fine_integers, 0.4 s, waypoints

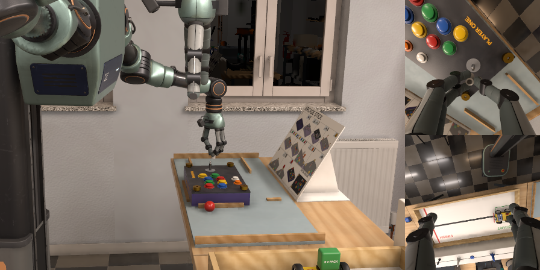R 330 -398 534, 0 0 -100, 0 100 0, 126, tips 0 -75 146, 12 74 147, -12 74 147. L 364 680 132, 0 -1 -100, -74 67 -1, 3, tips 0 10 145, 12 -11 146, -12 -10 146. Base. Camera 357 -1232 649, -2 97 -23, 100 2 2
33028,-39819,53429,7,-31397,10,12610,0,-7490,14558,1151,7365,14673,-1152,7365,14673,36388,68016,13159,12745,-28679,198,284,0,960,14480,1151,-1054,14609,-1152,-1016,14629,0,0,0

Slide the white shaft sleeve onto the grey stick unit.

32977,-39858,53423,5,-31385,12,12610,0,-7487,14559,1152,7360,14675,-1151,7360,14675,36524,68568,12909,12754,-28706,76,0,0,299,14206,1151,-584,14386,-1152,-438,14423,16,-2,-1
